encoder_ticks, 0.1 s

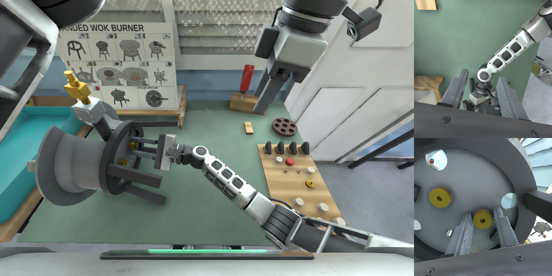R joints 16 -5 -47 78 113 -39 -143, 365 228 137, 9 98 19, 71 -19 67, 32. L joints 114 -10 -87 76 111 -101 -15, 350 -108 325, 3 13 -99, -98 22 0, 44. Torso joints 419. Base. Head 0 52. Camera 115 0 497, 62 0 -79, 0 -100 0
2235,1995,1514,2934,3337,1608,420,32,3347,1934,1055,2916,3316,895,1875,44,419,0,0,2048,2048,2640

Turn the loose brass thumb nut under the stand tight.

2240,1999,1508,2934,3346,1611,249,0,3347,1934,1055,2915,3316,895,1875,44,419,0,0,2048,2050,2639
